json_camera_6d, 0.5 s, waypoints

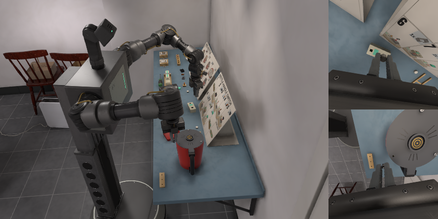R 49 153 1430, 7 79 60, 98 -17 11, 7. L 219 -103 1917, 8 79 61, 41 53 -74, 16. Base. Camera 1219, -7 -79 -61
{"right": {"position": [0.049, 0.153, 1.430], "rotation": [-0.189, -0.584, 0.789, 0.979, -0.171, 0.108], "gripper": 0.007}, "left": {"position": [0.219, -0.103, 1.917], "rotation": [0.909, -0.306, 0.284, 0.410, 0.529, -0.743], "gripper": 0.016}, "base": [0.000, 0.000, 0.000]}

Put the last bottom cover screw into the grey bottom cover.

{"right": {"position": [0.073, 0.135, 1.433], "rotation": [-0.846, -0.273, 0.457, 0.528, -0.546, 0.651], "gripper": 0.005}, "left": {"position": [0.219, -0.104, 1.917], "rotation": [0.909, -0.306, 0.284, 0.410, 0.529, -0.743], "gripper": 0.009}, "base": [0.000, 0.000, 0.000]}
